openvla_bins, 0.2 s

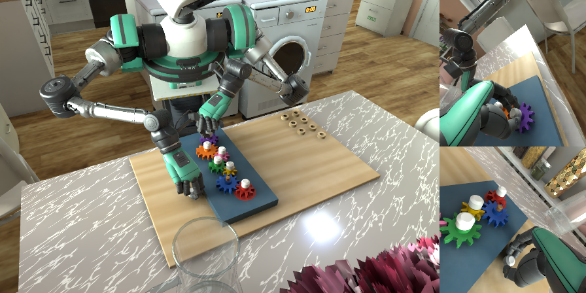R -80 124 856, 0 76 65, 65 49 -58, 19, tips 15 29 124, 23 63 125, 7 63 125, -10 40 66, -21 39 59. L -35 -48 982, -2 78 62, 75 -40 52, 12, tips 14 -33 124, 25 -59 125, 6 -60 125, -10 -43 55, -22 -42 51. Base. Camera 1447, 0 -76 -65

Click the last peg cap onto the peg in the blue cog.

128 128 128 128 128 128 33 127 129 128 128 125 128 128 125 128 128 128 128 128 128 128 128 131 130 128 128 128 2 129 128 128 128 128 128 128 128 128 128 128 128 128 128 128 128 128 128
